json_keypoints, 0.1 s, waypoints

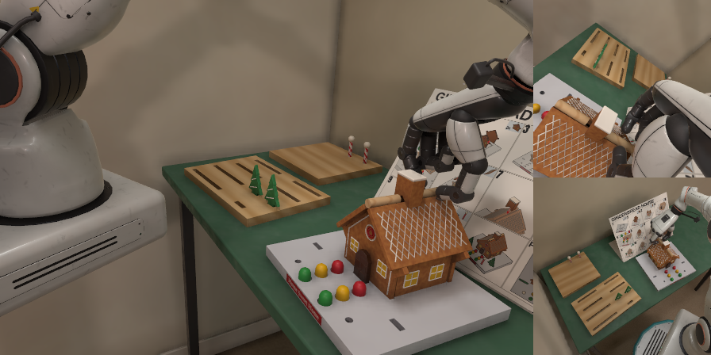R 450 -419 925, 0 0 -100, 52 86 0, 12, tips 24 43 154, 25 90 157, 9 62 96, -14 59 84, -31 57 76. Base. Camera -176 -561 1181, 75 55 -37, 60 -80 3
{"arm": {"points": [450.0, -419.4, 1044.6, 441.9, -433.0, 924.6, 458.3, -405.9, 924.6], "thumb": [24.3, 43.0, 154.2], "index": [24.8, 89.7, 156.5], "middle": [9.4, 62.5, 96.2], "ring": [-14.0, 58.7, 83.9], "little": [-31.1, 57.5, 75.7]}, "base": [0.0, 0.0, 0.000]}

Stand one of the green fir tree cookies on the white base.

{"arm": {"points": [450.9, -418.6, 1044.8, 442.1, -432.8, 924.9, 458.4, -405.0, 924.7], "thumb": [24.4, 42.6, 154.3], "index": [24.7, 90.4, 156.5], "middle": [8.4, 62.5, 104.2], "ring": [-13.9, 56.9, 90.8], "little": [-30.3, 56.3, 78.2]}, "base": [0.5, -0.3, 0.000]}
